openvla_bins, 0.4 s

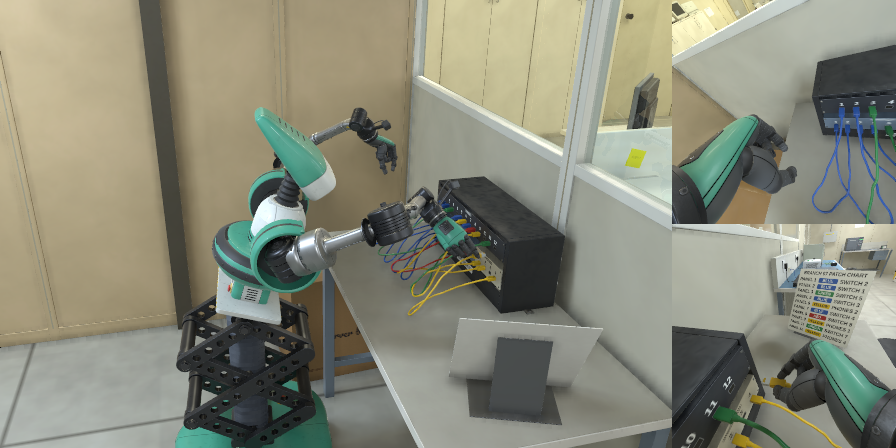R 404 86 1831, 64 67 38, 17 36 -92, 2, tips 15 34 124, 17 58 126, 7 46 62, -10 43 56, -22 42 51. L 185 -192 2192, 16 95 27, -66 31 -68, 14, tips 15 -26 124, 15 -67 125, 7 -43 74, -10 -40 66, -21 -39 59. Base. Camera 1776, 0 -91 -41

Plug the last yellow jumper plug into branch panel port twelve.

140 121 142 127 120 125 0 128 124 130 127 131 130 128 128 128 127 128 128 128 128 128 128 128 128 128 128 128 38 128 128 128 128 128 128 128 128 128 128 128 128 128 128 128 128 128 128
